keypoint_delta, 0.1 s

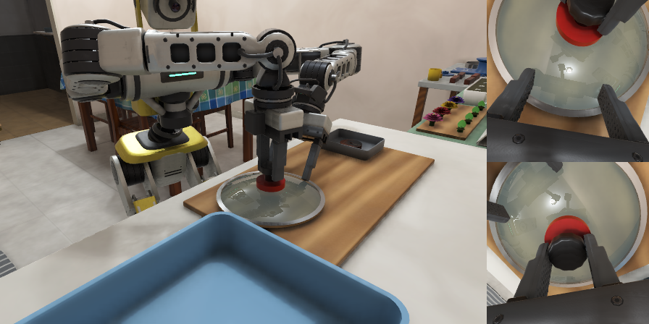R 47 266 550, 0 100 0, 50 0 -86, 36. L 88 298 613, -31 81 -49, -85 0 53, 70. Base. Camera 339, 0 42 91, 100 1 0

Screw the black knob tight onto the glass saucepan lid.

R501500500484500508516500494 L500502499505501499497500504 B500500500
